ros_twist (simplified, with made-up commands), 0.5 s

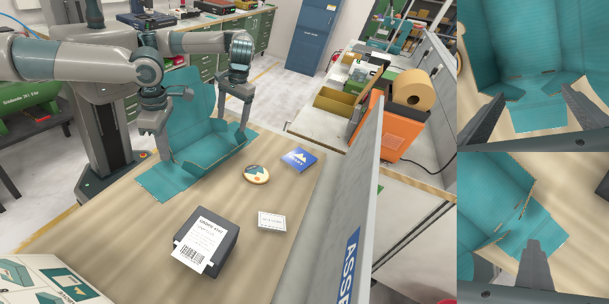R 671 -184 119, 6 7 -100, 55 -84 -3, 0. L 671 134 97, 1 0 -100, -100 4 -1, 99. Base. Camera 1092 -506 584, -42 65 -64, 78 62 12

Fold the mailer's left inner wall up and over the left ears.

right_twist: {linear: {x: -0.011, y: -0.116, z: -0.120}, angular: {x: -0.14, y: 0.10, z: -0.84}}
right_gripper: {position: 0.000}
left_twist: {linear: {x: 0.000, y: -0.001, z: -0.001}, angular: {x: 0.01, y: 0.00, z: -0.01}}
left_gripper: {position: 0.099}
cmd_vel: {linear: {x: 0.000, y: 0.000}, angular: {z: 0.000}}
